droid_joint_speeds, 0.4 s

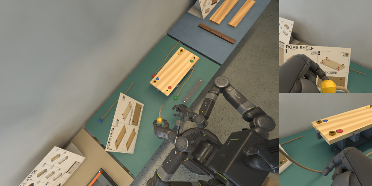R joints 76 24 -86 126 24 -104 149, 453 -13 1025, 47 48 -74, 71 -70 0, 14, tips 15 26 124, 15 67 125, 6 43 74, -10 40 66, -21 39 60. L joints 103 41 -63 120 62 -106 126, 471 133 1265, 46 -46 -77, -70 -71 0, 14, tips 16 -26 124, 16 -66 125, 7 -45 62, -10 -42 56, -22 -42 51. Torso joints 329. Base. Camera 394 227 2162, 30 -16 -94, -76 -64 -13

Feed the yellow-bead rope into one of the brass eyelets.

[0.00, -0.01, 0.01, 0.00, 0.01, -0.01, 0.00, 0.86, 0.000, 0.000, 0.000, 0.000, 0.000, 0.000, 0.000, 0.000, 0.000, 0.000, 0.000, 0.000, 0.000, 0.000, 0.000, 0.00, 0.00, 0.00, 0.00, 0.00, 0.00, 0.00, 1.00, 0.000, 0.000, 0.000, 0.000, 0.000, 0.000, 0.000, 0.000, 0.000, 0.000, 0.000, 0.000, 0.000, 0.000, 0.000, 0.000, 0.000, 0.000, 0.000]
